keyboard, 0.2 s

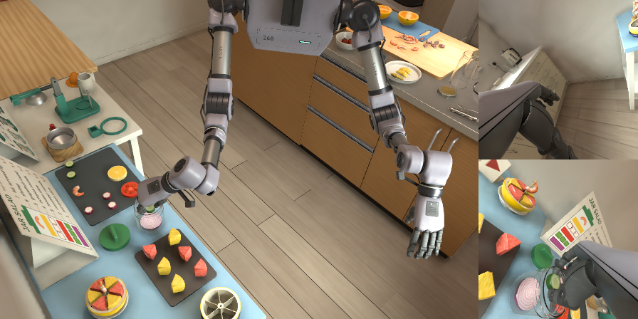R -238 1024 797, -19 92 34, -93 -6 -37, 14, tips 15 27 124, 22 67 125, 5 45 63, -12 42 56, -28 39 51. L 533 969 670, 0 100 0, 15 0 99, 96, tips 15 12 123, 26 -105 124, 5 -106 125, -16 -106 122, -40 -102 103. Base. Camera 1144, 3 71 70, 100 -4 0

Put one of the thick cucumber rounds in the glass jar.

R> x14 thumb 0 -8 2 index 1 7 2
